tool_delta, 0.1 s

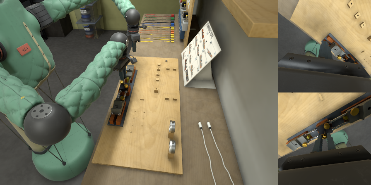R -104 582 776, 0 100 0, -39 0 -92, 17. L -47 557 1038, 0 100 0, 37 0 -93, 0. Base. Camera 720, -2 67 74, 100 3 0

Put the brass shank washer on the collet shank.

R499500505500500500491 L500500500 B500500500
